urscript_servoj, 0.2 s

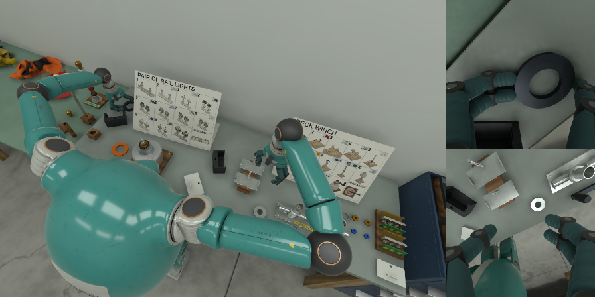R joints 90 113 -58 124 -63 96 -28, 312 -384 262, 1 0 -100, -43 -91 0, 65, tips 0 -42 145, 12 40 146, -12 40 146. L joints 70 78 -73 76 -80 63 -32, 527 443 -1, 12 -11 -99, 70 -69 16, 75, tips 0 79 143, 12 -13 128, -12 -13 128. Torso joints 468. Base. Camera -119 -320 954, 54 14 -83, 37 -93 9
servoj([1.5774, 1.9645, -1.0093, 2.1651, -1.1073, 1.6817, -0.4813]) # right
rq_move(125) # right
set_thumb([0.000, -0.042, 0.145]) # right
set_index([0.012, 0.040, 0.146]) # right
set_middle([-0.012, 0.040, 0.146]) # right
servoj([1.2293, 1.3539, -1.2783, 1.3319, -1.3989, 1.1038, -0.5653]) # left
rq_move(103) # left
set_thumb([0.000, 0.079, 0.143]) # left
set_index([0.012, -0.013, 0.128]) # left
set_middle([-0.012, -0.013, 0.128]) # left
set_torso([0.468])
set_base([0.000, 0.000, 0.0000])

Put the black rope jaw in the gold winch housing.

servoj([1.5780, 1.9625, -1.0086, 2.1644, -1.1075, 1.6831, -0.4796]) # right
rq_move(123) # right
set_middle([-0.012, 0.041, 0.146]) # right
servoj([1.2269, 1.3500, -1.2796, 1.3286, -1.3989, 1.1013, -0.5668]) # left
rq_move(105) # left
set_base([0.000, 0.000, -0.0001])
